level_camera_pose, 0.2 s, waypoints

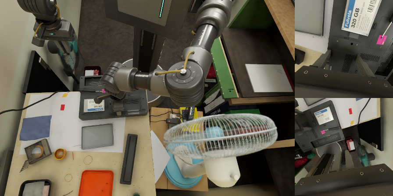R -276 545 419, 0 100 0, -100 0 -3, 10. L -68 760 262, -3 100 -1, -11 0 99, 79. Base. Camera 1529, 9 92 37, 99 -10 0
R431636355500600500400500497010 L483690315497600499489500599079 B500500500

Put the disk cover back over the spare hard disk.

R431636355500600500400500497000 L484690315497600499489500599074
